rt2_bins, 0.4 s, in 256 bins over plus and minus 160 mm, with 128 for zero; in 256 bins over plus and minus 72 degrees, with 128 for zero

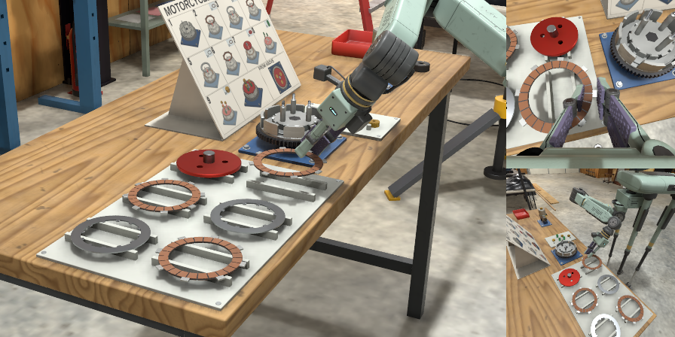R 534 320 64, 60 11 -79, 19 -98 0, 21. Base. Camera -447 1326 626, 69 -61 -40, -66 -75 2

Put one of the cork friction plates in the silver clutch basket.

0 157 101 175 129 128 132 255 128 128 128
